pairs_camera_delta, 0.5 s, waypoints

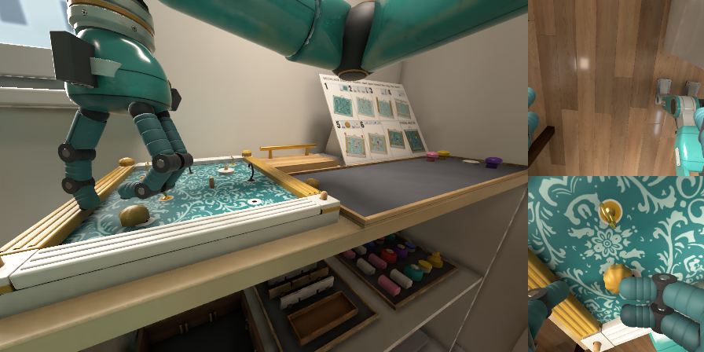R -144 23 188, -6 98 18, 99 8 -10, 42, tips 0 -49 148, 12 10 127, -12 10 127. L -457 -22 -36, -6 97 25, 91 -5 41, 126, tips 0 75 145, 12 -74 147, -12 -74 147. Base. Head -23 17. Camera 922, 0 -96 -29

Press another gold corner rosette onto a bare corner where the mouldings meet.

R: position x=+2 y=-17 z=-7 rotation rx=+4.4 ry=+1.1 rz=-3.2 grip=+16 thumb thumb_x=+0 thumb_y=-10 thumb_z=-2 index index_x=+0 index_y=+3 index_z=+4 middle middle_x=+0 middle_y=+3 middle_z=+4 | L: position x=+0 y=+0 z=+0 rotation rx=+0.5 ry=+0.2 rz=-0.6 grip=-1 | base forward=+0 left=+0 turn_left=+0.0 | head pan=+0.1 tilt=+0.0
